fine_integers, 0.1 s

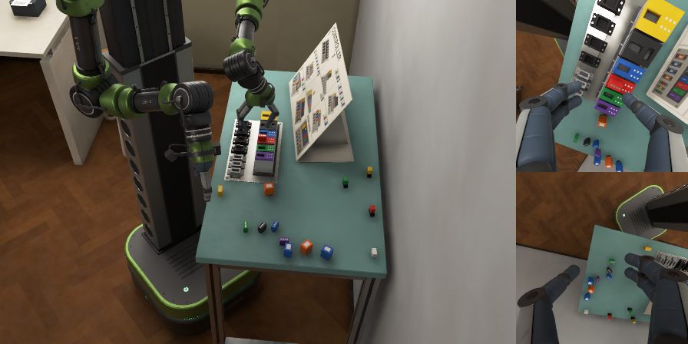R 392 -151 271, 0 0 -100, -91 43 0, 64, tips 0 -41 145, 12 40 146, -12 40 146. L 190 178 148, -5 -9 -99, 44 89 -10, 57, tips 0 38 145, 12 -37 147, -12 -37 146. Base. Camera 1193 -630 1303, -53 43 -73, 63 78 1
39237,-15065,27116,16839,-26517,-56,6402,0,-4095,14509,1152,4020,14616,-1152,4013,14629,19047,17800,14754,-6998,-30347,1571,5740,0,3758,14529,1152,-3721,14710,-1152,-3664,14636,0,0,0

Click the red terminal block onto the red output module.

39252,-15066,27113,16837,-26515,-57,6361,0,-4089,14515,1152,3985,14613,-1151,3978,14626,18694,16681,14832,-6962,-30195,2240,5978,0,3911,14538,1152,-3814,14747,-1151,-3752,14621,21,2,1
